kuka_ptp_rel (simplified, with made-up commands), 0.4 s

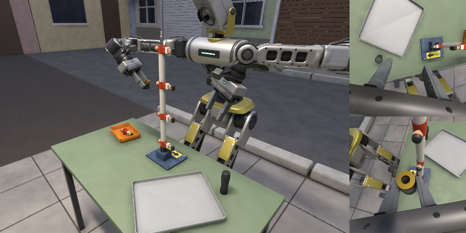R joints 91 64 -87 109 -46 77 -71, 359 -155 967, -27 65 -71, 92 39 0, 32. L joints 121 77 -113 134 -80 70 38, 349 220 943, 21 -30 -93, -33 -92 22, 58. Torso joints 337. Base. Camera 913 600 1224, -64 -65 -41, -71 70 1

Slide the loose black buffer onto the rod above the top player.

R: PTP_REL {A1 11.61, A2 0.46, A3 3.75, A4 -0.26, A5 5.19, A6 3.01, A7 14.86}
R: GRIP(20.4)
L: PTP_REL {A1 -4.02, A2 -0.94, A3 -4.05, A4 -0.15, A5 -7.80, A6 1.57, A7 16.03}
